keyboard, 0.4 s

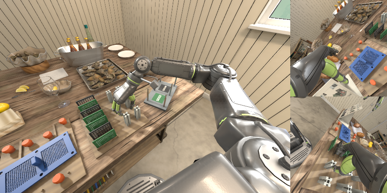R -90 394 303, -2 100 -2, -82 -3 -57, 41, tips 15 19 124, 24 75 125, 6 75 125, -10 40 66, -21 39 60. L -514 222 47, 0 100 1, 42 1 -91, 96, tips 15 12 123, 21 -106 124, 4 -106 125, -13 -107 122, -28 -104 102. Base. Camera 545, 0 71 71, 100 0 0

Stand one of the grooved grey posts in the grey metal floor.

R> a3 f6 w1 i2 q3 l1
